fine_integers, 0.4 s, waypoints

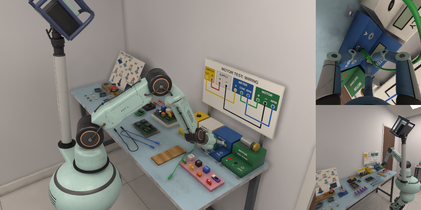R 629 -157 64, 76 10 -64, 64 6 76, 21, tips 0 -18 132, 16 9 132, -16 9 132. Base. Camera -311 -998 998, 48 73 -48, 83 -56 -2
62928,-15707,6448,16254,18136,8566,2101,0,-1849,13235,1584,937,13193,-1609,938,13189,0,0,0

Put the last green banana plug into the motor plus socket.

56726,-15684,17793,18553,21198,4877,2621,0,-2095,13207,1898,1091,13222,-1896,1093,13218,-10,22,0
